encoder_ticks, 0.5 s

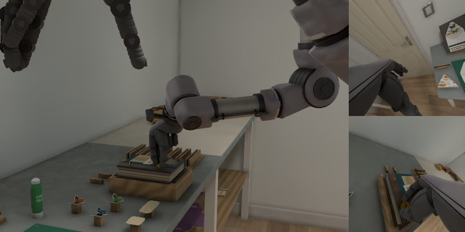R joints -12 0 97 -36 -78 84, 346 -373 97, 1 0 -100, 21 -98 0, 16, tips 14 29 124, 22 59 125, 5 61 125, -12 43 56, -28 40 51. L joints 26 16 116 -164 104 -173, 527 210 393, 0 0 -100, -100 -1 0, 96, tips 15 12 123, 26 -105 124, 5 -106 125, -16 -106 122, -40 -102 103. Torso joints 714. Base. Camera 515 620 407, -20 -96 -18, -98 20 1
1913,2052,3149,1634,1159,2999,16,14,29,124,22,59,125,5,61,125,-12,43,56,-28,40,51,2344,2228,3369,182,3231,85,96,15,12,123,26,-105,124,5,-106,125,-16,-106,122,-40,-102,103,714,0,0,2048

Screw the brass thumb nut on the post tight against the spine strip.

2086,2060,2986,1730,810,3488,1,17,44,120,20,51,122,5,54,122,-12,42,56,-27,39,52,2344,2229,3368,184,3231,86,96,15,12,123,26,-105,124,5,-106,125,-16,-106,122,-40,-102,103,713,0,0,2048
